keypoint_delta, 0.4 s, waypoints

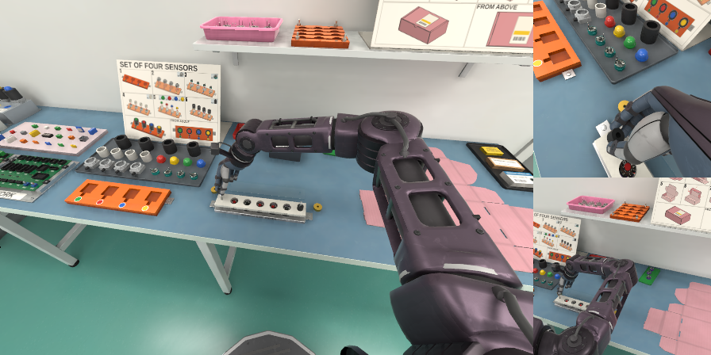R -131 442 379, -27 83 -49, -42 36 84, 11, tips 12 28 105, 20 51 106, 5 52 105, -8 34 54, -18 33 49. Base. Head -12 46. Camera 515, 0 72 69, 100 0 0

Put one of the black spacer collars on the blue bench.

R497481502498509515507501496t501510498i499494498m500497498r500500497l501500498 B500500500
